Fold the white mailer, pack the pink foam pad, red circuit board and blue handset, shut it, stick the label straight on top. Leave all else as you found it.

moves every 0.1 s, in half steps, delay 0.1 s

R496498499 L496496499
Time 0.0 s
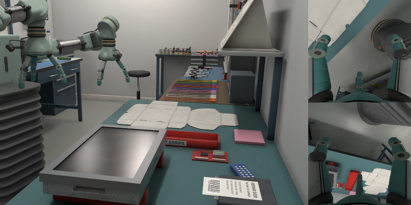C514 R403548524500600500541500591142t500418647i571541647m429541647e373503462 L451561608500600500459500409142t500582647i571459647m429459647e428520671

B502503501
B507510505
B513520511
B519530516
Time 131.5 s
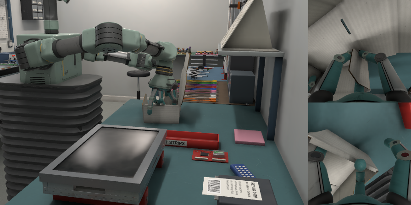C514 R504585568485598485402483490096t500427646i565533646m520490594e462510532 L519595619507599488497512599001t500505645i503491645m493492646e489549689

R499520496m493500505
Rm493499509
Rm493497512
R501516496
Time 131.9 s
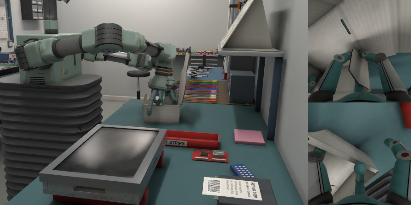C514 R504586568486598485402484491095t500427645i565533646m518490589e462511532 L519595619507599488497512599001t500505645i503491645m493492646e489549689

hold
hold
hold
Rm501502506
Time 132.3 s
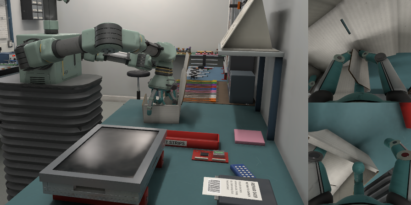C514 R504586569486598485402484491095t500427646i565533646m517488590e462511532 L519595619507599488497512599001t500505645i503491645m493492646e489549689

Rm502504506
Rm502505506
Rm502505508
Rm501505509
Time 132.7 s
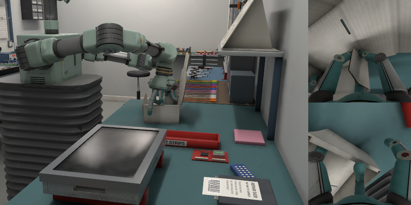C514 R505586569485598485402484491094t500428646i565533646m518490589e463511533 L519595619507599488497512599001t500505645i503491645m493492646e489549689

Rm500505510
R495510488m498505511
R495500488m497504512
R494490490m496503512
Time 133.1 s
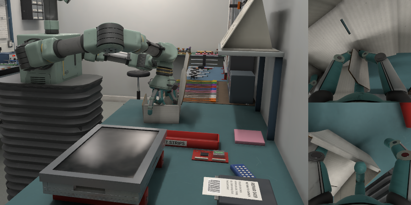C514 R505586569485597484402483492093t500429646i565533646m518491591e463511533 L519595619507599488497512599001t500505645i503491645m493492646e489549689

R496482491m496502511
R497482487502494499500m497500509
R500486479501480496500m500497504
R499494473500470494500m504495497
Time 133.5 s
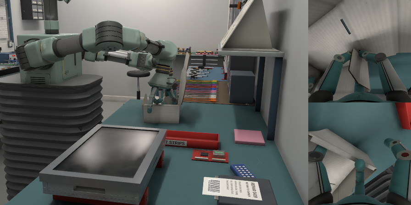C514 R504584568484598485402482487093t500426646i565533646m514492602e462509532 L519595619507599488497512599001t500505645i503491645m493492646e489549689

R499502473500468492500m504497492
R500508479500478494500m503499492
R501514490499494496500m501501496
R501518496m500501499
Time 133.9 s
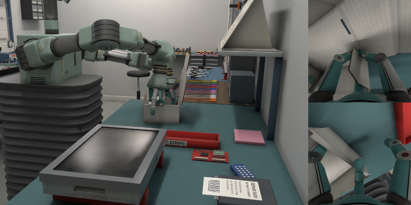C514 R504584564491598483406485468097t500424645i565533646m518488595e460508528 L519595619507599488497512599001t500505645i503491645m493492646e489549689

R501520496
R501520496
R502522494499504502500m499501502
R502524494m498501504
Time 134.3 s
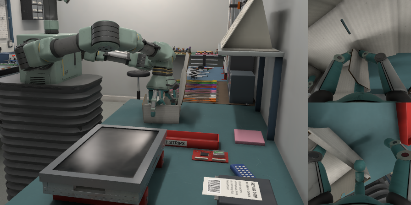C514 R504586565492598483406487469096t500425645i565533646m519489593e460509528 L519595619507599488497512599001t500505645i503491645m493492646e489549689

Rm497501506
Rm496500509
Rm494500511
Rm493499512
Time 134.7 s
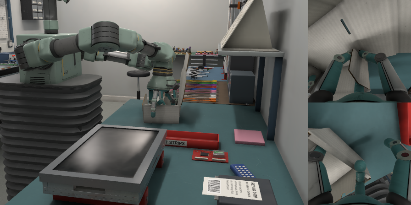C514 R504586565491598484406487469096t500426645i565533646m519490593e460510528 L519595619507599488497512599001t500505645i503491645m493492646e489549689

hold
hold
hold
hold
hold
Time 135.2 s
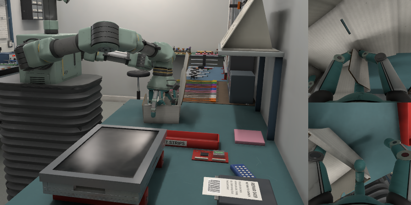C514 R504586564491598485406487469096t500426645i565533646m518490595e460510528 L519595619507599488497512599001t500505645i503491645m493492646e489549689

R499526496494504500500
R499528496
R499532496
R499534496494502500500
R499538496492502498500m499500501
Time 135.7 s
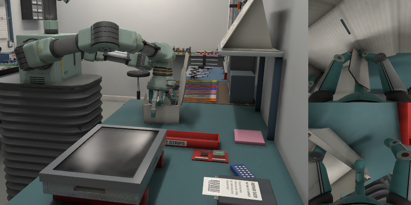C514 R504586565492598484406487469096t500426645i565533646m519490594e460510528 L519595619507599488497512599001t500505645i503491645m492492646e489549689

R500540494m499500502
R500540494m498499505
Rm496499510
Rm493498512
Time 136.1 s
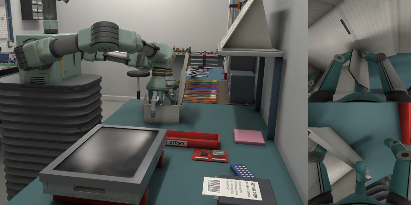C514 R504587565493598483406488469096t500427646i565533646m520490589e460510528 L519595619508599488497512599001t500505645i503491645m492492646e489550689

hold
hold
Rm497500507
Rm496500511
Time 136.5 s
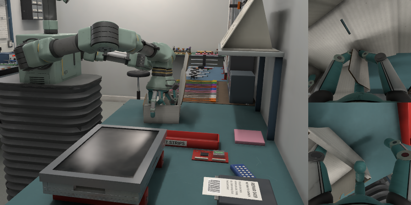C514 R504587565493598483406488469096t500427646i565533646m520489590e460510528 L519595619508599488497512599001t500505645i503491645m492492646e489550689

Rm494500512
hold
Rm493498512
hold
hold
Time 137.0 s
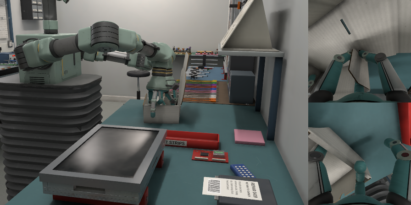C514 R504587565493598483406488469096t500427646i565533646m520490590e460510528 L519595619508599488497512599001t500505645i503491645m492492646e489550689

R502524494m499500504
R501508496t500501500m499501501
R498492499t500499500
R495474503t500498501i502501500m498501502
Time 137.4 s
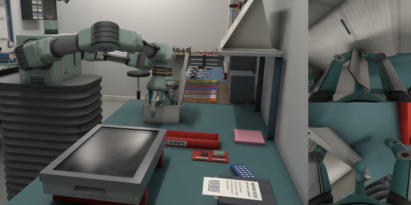C514 R504586565492598483406487469095t500427646i565533646m519490590e460510528 L519595619507599488497512599001t500505645i503491645m493492646e489549689

R490448507t500497501i504502500m497502502
R486430513i505503500m495503505
R484424514t500497500i506505500m476514526
R486430515t500496500i503505500m465520542
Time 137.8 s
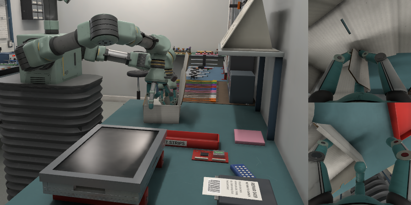C514 R502577566493598481405487470098t500423647i569536646m515492595e459504528 L519595618507599489497512599001t500505645i503492645m492493646e489549689

R491454510t500496500i501503501m453526546
Ri499502501m462521529
Rm460522513
Rt500499500i498500500m464520504
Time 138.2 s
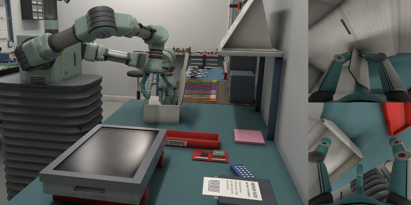C514 R500569567493598481405487470118t500419647i572541646m468519645e457498529 L519595618507599489497512599001t500505645i503492645m492493646e489549689

Ri496498500m474515501
Ri496498500m483510499
hold
R499500504t500502500
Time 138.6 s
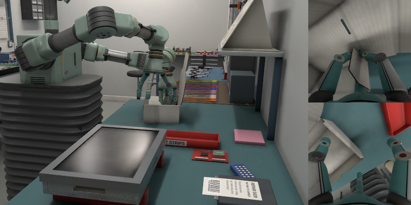C514 R500569567493598481405487470140t500418647i567539647m436537647e457498529 L519595618507599489497512599001t500505645i503492645m492493646e489549689

Rt500504500
Rt500504500
R501498502
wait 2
R506500502499524496500t500508500i493496500m507496500
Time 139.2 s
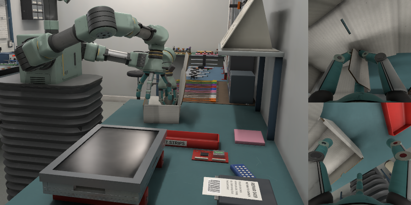C514 R500569567493598481405487470138t500423647i567539647m433538647e457498529 L519595618507599489497512599001t500505645i503492645m492493646e489549689

R510500501498550491500t500512500i490494500m510494500
R512500501499566489500i490494500m510494500
R512500501499568489500t500507500i490494500m510494500
R513500499499566489500t500505500i491494500m509495500
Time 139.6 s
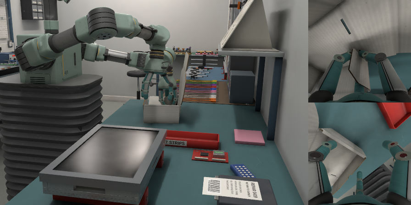C514 R501569567492598483400491495117t500433647i558533647m443533647e457499529 L519595618507599489497512599001t500505645i503492645m492493646e489549689

R513500499499566489500t500505500i496498500m504498500
R513500499499568487500t500506500i496498500m504498500
R512500501499568487500t500499500i497498500m503498500
R512500501499568489500t500506500i485491499m515492499
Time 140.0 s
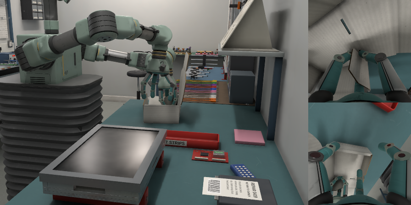C514 R504570567493599486408499539101t500440647i550529647m450529647e457501528 L519595618507599489497512599001t500505645i503492645m492493646e489549689

R514500502499566489500t500503500i499499500m501500500
R514500502499566489500t500505500i497498500m503498500
R512500501499568487500t500501500i506504500m494503500
R512500501499568489500
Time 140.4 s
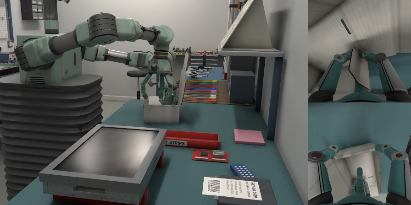C514 R506570567494599488434505575089t500444647i544525647m456526647e458503527 L519595618507599489497512599001t500505645i503492645m492493646e489549689

R512500501499568489500
R515500500499570487500i502501500m498501500
R515506500497572487500
R512532501499560489500
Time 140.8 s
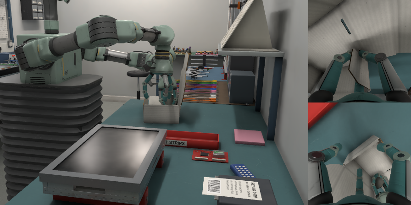C514 R508570567497599490468509594094t500445647i547528647m453527647e458505526 L519595618507599489497512599001t500505645i503492645m492493646e489549689

R508566502500544494500
R502598501
R499610502500504500500
R499592502500496500500
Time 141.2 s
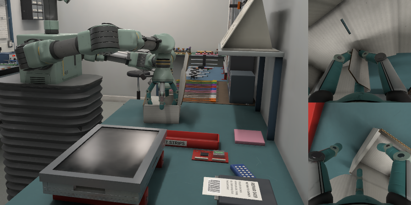C514 R510581567499600490505510599094t500445647i548528647m452527647e460513525 L519595618507599488497512599001t500505645i503492645m492493646e489549689

R499564502
R499546502
R499540502
R500538500
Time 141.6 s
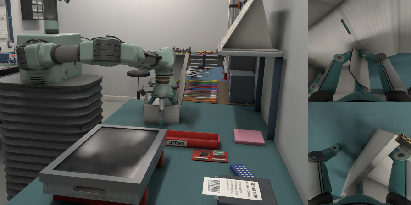C514 R510594567499600490504510599094t500445647i548527647m453527646e461522525 L519595618507599489497512599001t500505645i503492645m492493646e489549689

Rm499502501
Ri499503502m499503501
Rm498504502
Ri498504503
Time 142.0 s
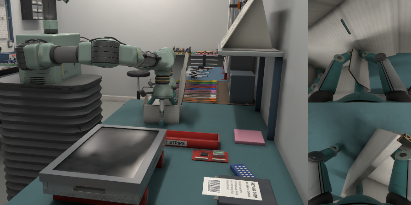C514 R510595567500600493504507600093t500445647i550526645m453526645e461523524 L519595619508599488497512599001t500505645i503492645m492493646e489549689

Rm497504502
Ri497504503m496505502
Rm496505502
Ri496505503
Rm495505502
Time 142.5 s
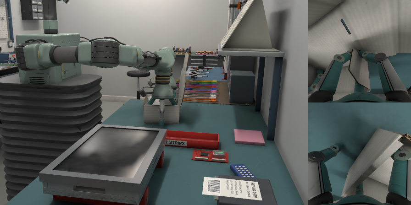C514 R510594567500600494504506600094t500445647i550527646m454526646e461523524 L519595619507599488497512599001t500505645i503492645m492493646e489549689

Ri496505503
Rm494506502
L493538509t500493497i490510494m511509494
Ri496505502 L495524509t500498499i497504498m504503498
Rm493506501 L493510509t500501500i501500500m499500500
Ri495506502 L485494508t500503500i502499500m498499500
Rm492507501 L475478508503500503500t500505500i503499500m497499500
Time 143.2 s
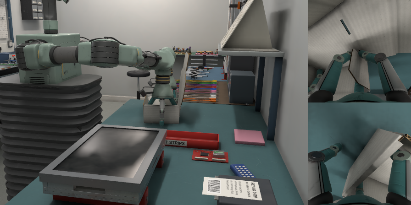C514 R510594567500600494504506600094t500445647i550527647m454527647e460523524 L519595619507599489496511599002t500505644i503490645m492491646e489549689

Rm491507501 L474452505t500504500i504499499m498499499
L480430505t500514501i513497501m489496500
Ri494506501m490508500 L488416507502500501500t500521501i520494501m482493500
L490412507t500523501i525490501m477490500
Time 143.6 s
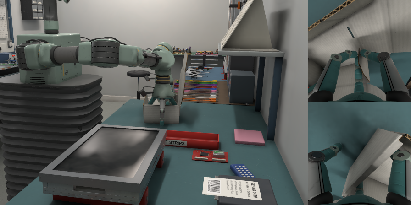C514 R510594567500600494504506600094t500445647i549527647m454526647e460523523 L514587620506599491496510599014t500513645i509489645m487489646e489544691

Ri494507501m490508500 L475416508495502503500t500527501i526488501m476488500
Rm490508500 L452428509487504503500t500528500i526487500m476487500
Ri493507501m489508500 L427446509476506504500t500525500i522489500m480489500
Rm489508500 L412462509469508506500
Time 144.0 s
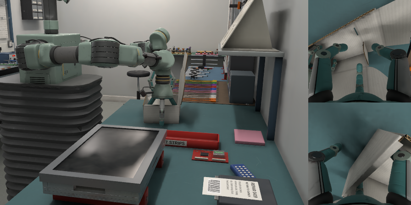C514 R510594567500600494504506600094t500445647i549527646m453527646e460523523 L509571621505599488497513599077t500547647i539477647m459476647e490535693

L405462507465508507500
L407462507465508507500
Ri494507502m489509501 L424494506469508506500
Rm489509500 L447542504478506506500
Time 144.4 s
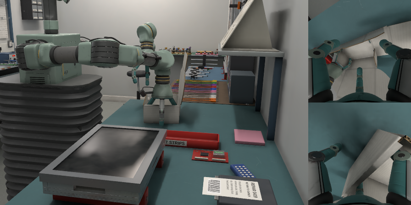C514 R510594567500600494504506600094t500445647i548527646m453527646e460523523 L491563622502594466501534594106t500561646i553470647m447470646e486542702

L483580501
L516590500498502501500
Rm488510500 L548558499502504499500
L568518494503508497500
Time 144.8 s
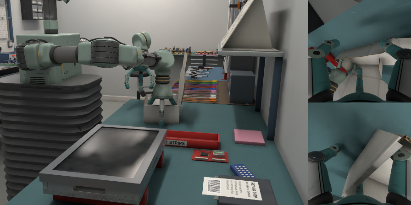C514 R510594567500600494503506600094t500445647i548528646m453527646e460523523 L486574622498590457503543590106t500561646i553470647m447470646e481556707

L573492485502510494500
L564490472500512494500
L549494458498514493500
Rm487510500 L536496446498514491500
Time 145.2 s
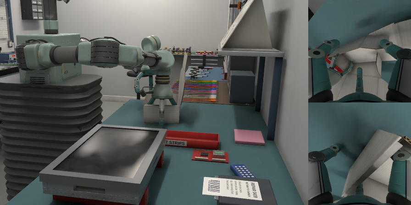C514 R510594567500600494504506600094t500445647i548528646m453527646e460523523 L498576619498591458510541590107t500562646i553470647m447470646e483554705

L518498436500514492500t500499500
Rm487511500 L502498434500514492500e517496438
L485500436500514494500t500498501e512504441
L470504442500514494500
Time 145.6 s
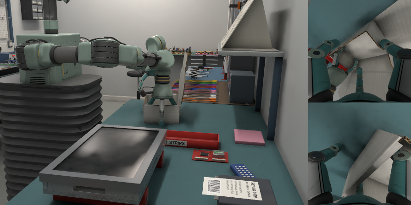C514 R510594567500600494504506600094t500445647i548528646m453527646e460523523 L502576608499591458520541589107t500563646i553470647m447470646e487552694

Rm486511500 L449514444500514494500t500497501
L441514452500512494500t500497500
Ri493507501 L475458487
Rm486511499 L518400534500506500500
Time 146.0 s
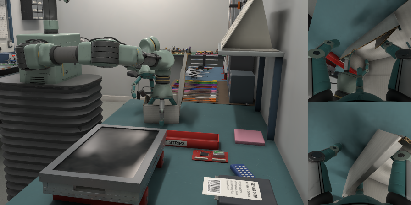C514 R510594567500600494504506600094t500445647i548528647m453527647e460523523 L494578597499591459530540587106t500561647i553470647m447470646e488554685

L523420589500530492500
L499488629502558484500t500501500
Rm486510499 L483528645504572478500
L481526642504572478500
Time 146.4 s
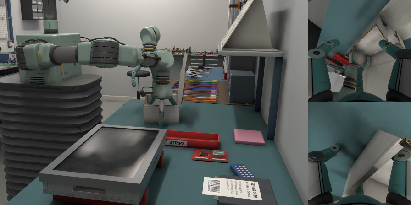C514 R510594567500600494504506600095t500445647i548529646m452528647e460523523 L495565606498591460542538582105t500560647i553470647m447469646e488544696

Ri494506502 L485522635504570478500
Ri494506502m485511499 L488524634506568479500
L494538633509564484500
L501550631509560490500
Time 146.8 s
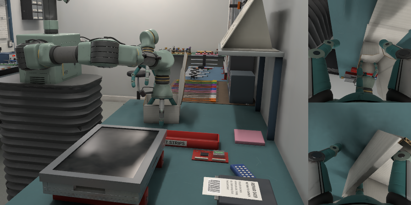C514 R510594567500600494503506600095t500445647i548528646m452528646e460523523 L491571637493593465583525550106t500561647i553470647m447469646e478542720

Ri494506502m487509499 L504562628512558495500
Rm490507500 L505566618512554495500
Rm494505500 L503572565507534498500
Rm496503500 L502574509502512499500
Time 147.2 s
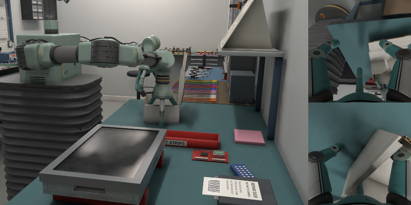C514 R510594567500600494503506600100t500445647i548527646m445533646e460523523 L490581659488596474596518520106t500561647i553470647m447470646e466540736

Rm499501500 L501552482500498500500
Rm500500501 L502522486
Ri494508502m502499501
Rm503498501 L501500498
